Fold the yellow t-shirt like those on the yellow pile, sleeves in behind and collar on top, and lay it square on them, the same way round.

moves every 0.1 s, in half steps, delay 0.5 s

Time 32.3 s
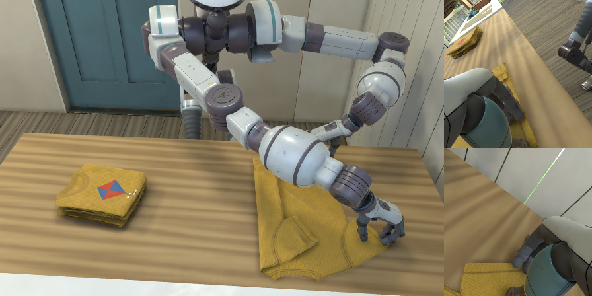C538 R614729440501600500600499500033t521531653i530585654m506585654e507668514 L589728524500600500600500500034t521469653i530415654m506415654e668671618

R491504500t502516497i500491498m500495499 L494502501t502484497i500509498m500504499
R493504499t502526492i500484495m500492497 L493502499t503474492i500516495m500508497
R493502499t503529490i500481494m500490496 L496502500t503472490i500518494m500510497
R494500501t502521492i500486495m500492497 L496502500t502480492i500514496m500508498
R494500501m500495499 L494500501t501487495m500506499
R494500501t502514495i499488497m500496500 L494500501i499512496
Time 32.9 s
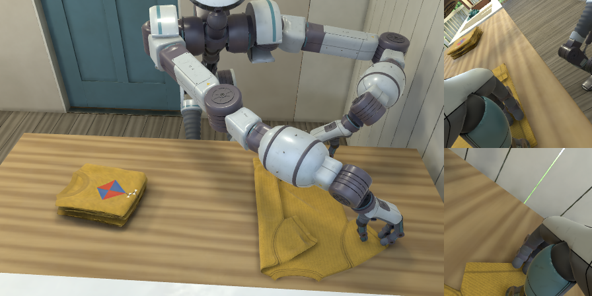C538 R613729440501600500600499500030t521533653i530584654m506584654e505668513 L588728524500600500600500500031t521467653i530416654m506416654e668671618

R491500500t502514494i499486496m500496500 L496500500t502490497i499511497m501504500
R491500500t502515494i499485495m500496500 L496500500t502489496i499512496m501504499
R493500499t503516493i500483494m500496499 L494500501t502488496i499513495m500505499
R494500501m500496499 L494502501t503487495i499515494m500505499
R494500501t503517493i499483494 L496502500t503487495
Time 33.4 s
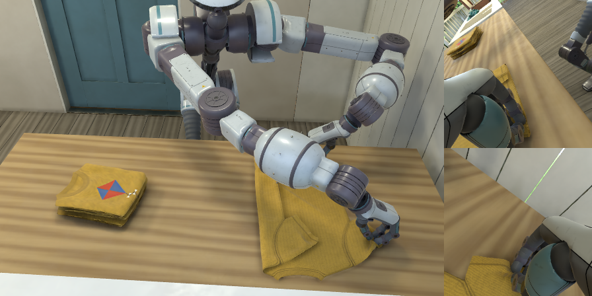C538 R611729440501600500600499500000t523555648i530573652m506572650e501669511 L587729524500600500600500500000t523442646i530430651m506427651e668672617

R494502501i498483493m500496499 L496500500t504486494i500516494m500504499
R496502500t503518493i499482493 L496500500i500517494m500504499
Rm501495499 Lm500505499
Ri500481493 Lt504485494
Rt503519492i498480493m501494498 Lt504484493i500518493
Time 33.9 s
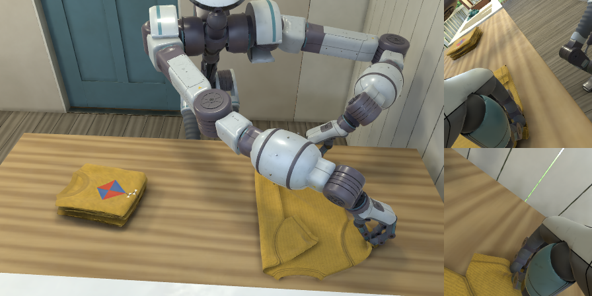C538 R609729440501600500600499500000t522556648i531572653m506568651e498670509 L585729524500600500600500500000t521441647i529430652m506431651e668672617

Ri498480492 Lm500505498
Rt503520491m500494497 Lt504483493
Rt503521490i499480491m500493497 Li499519492
Lm501504498
Lt504482492
Lm501505498
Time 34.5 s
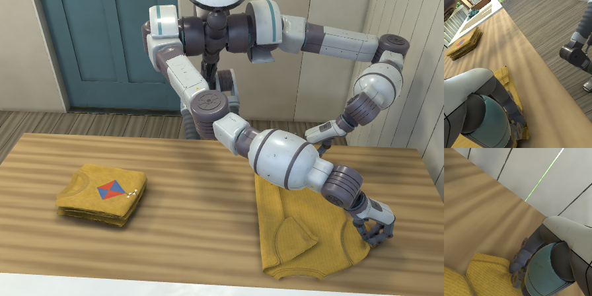C538 R608729440501600500600499500000t522556650i530571654m506567652e496670508 L584728524500600500600500500000t521441648i529431654m506433652e667672616

hold
R499500498 Li501521491
R499498498
R497494499 L499500498499500498500
R496488502
R494482501499502498500 L498496501500500496500
R491476500500502496500 L496494502500500496500
R486470498499500494500 L496492500499500494500
R482462499501498493500e458486484 L495492498501500493500t504481491
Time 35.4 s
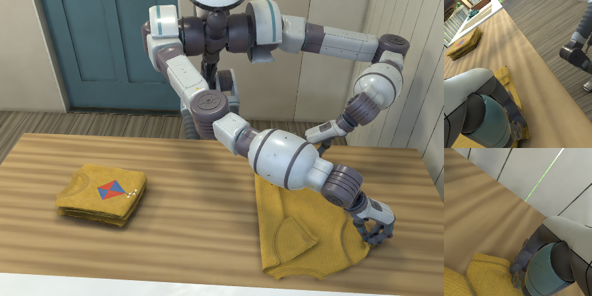C538 R608729440501600500600499500000t521556650i529571654m506567652e496670508 L584728524500600500600500500000t521441649i529430654m506435652e667672616

R476458500501500493500e449480479 L493488499500500491500
R470454500501500493500e440476478 L489488500500500489500
R463456501500500491500 L489486500500500489500e499492483
R459456501500500491500 L489488500500500489500
R454460499500500491500 L488488499500500489500
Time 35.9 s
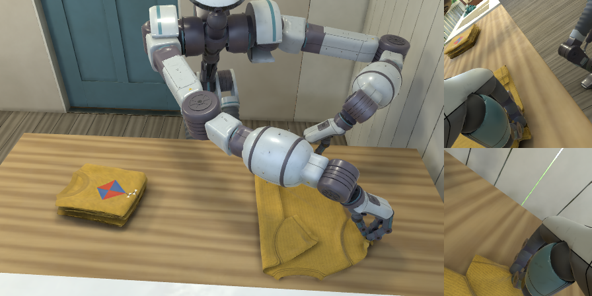C538 R606723440504600500600496500000t521556650i529571654m506567652e490669505 L584727524504600500600496500000t521441649i529430654m506435652e667672615

R450462500500500491500 L487490499501500488500
R445470500500500491500 L487492499501500488500
R444474501502500490500 L485494500501500488500
R443480499502498490500e430506494 L485494500500500489500
R443484499501498493500e431506498 L485494500500500489500
